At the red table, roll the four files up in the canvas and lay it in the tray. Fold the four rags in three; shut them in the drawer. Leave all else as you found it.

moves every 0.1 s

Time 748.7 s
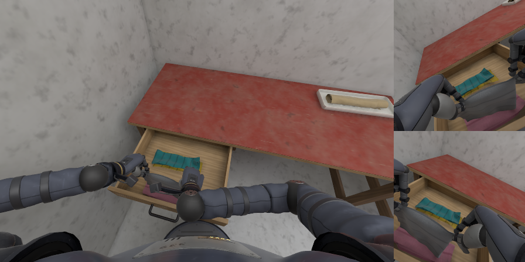C555 R486657298475597507526500597000t516538626i518552626m506545563r490543556l478542551e571621276 L449655308521598495475500403000t515461624i516448626m506455563r490457556l478458551e366574254 E500554

R492516507 L491511507
R480509512 L479506512
R478504514 L478503514
R482502512 L483502512
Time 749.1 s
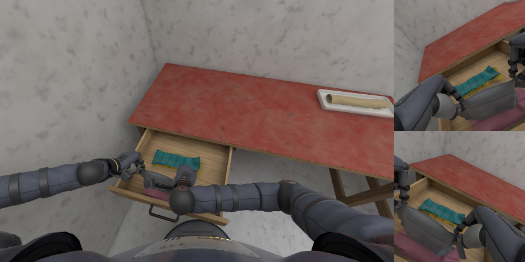C555 R479660303475597507526500597000t516538626i518552626m506545563r490543556l478542551e567622276 L442657313521598495475500403000t515461624i516448626m506455563r490457556l478458551e366573253 E500554

R489501509 L488502509
R494501505e493497506 L493501506
R497501502e496498505
Re498499501 L499501501e500497503
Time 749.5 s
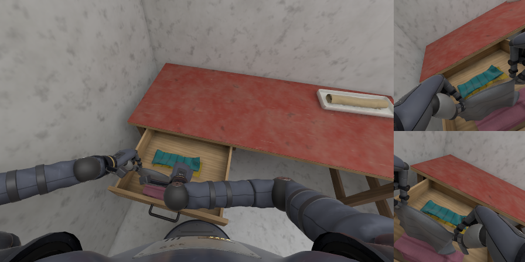C555 R476660305475597507526500597000t516538626i518552626m506545563r490543556l478542551e563621278 L439657315521598495475500403000t515461624i516448626m506455563r490457556l478458551e365571253 E500554

hold
hold
hold
hold
